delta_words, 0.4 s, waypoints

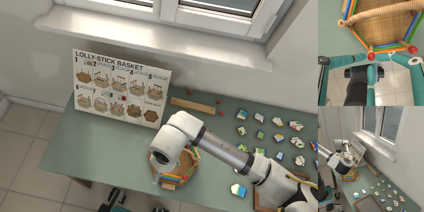R 56 833 178, 0 100 0, 62 0 -78, 20, tips 0 -17 199, 14 8 199, -14 8 199. Base. Camera 972, 5 88 47, 100 -6 0

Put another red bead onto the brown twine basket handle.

R right 32 up 73 away 31 tipaway 1 ccw 10 open 13t500494500i506503500m494504500
